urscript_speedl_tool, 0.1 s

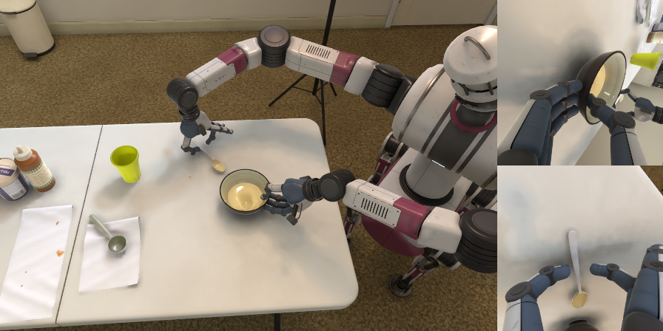R -134 952 807, 18 98 -2, 76 -13 63, 27, tips 0 -23 130, 23 100 132, 0 21 131, -23 102 129. L 76 910 575, -66 71 26, -66 -71 26, 7, tips 0 15 146, 23 -6 145, 0 -10 146, -23 -8 146. Camera 967, 1 79 61, 100 -2 0

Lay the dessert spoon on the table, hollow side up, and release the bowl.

speedl(in_tool([-0.020, 0.029, -0.102, 0.00, 0.00, 0.00]), a=5) # right
rq_move(200) # right
set_thumb([0.000, 0.000, 0.000]) # right
set_index([0.000, 0.000, 0.000]) # right
set_middle([0.000, 0.000, 0.000]) # right
set_ring([0.000, 0.000, 0.000]) # right
speedl(in_tool([0.000, 0.000, 0.000, 0.00, 0.00, 0.00]), a=5) # left
rq_move(211) # left
set_thumb([0.000, 0.075, 0.000]) # left
set_index([0.000, -0.087, 0.009]) # left
set_middle([0.000, -0.077, 0.000]) # left
set_ring([0.000, -0.089, 0.000]) # left
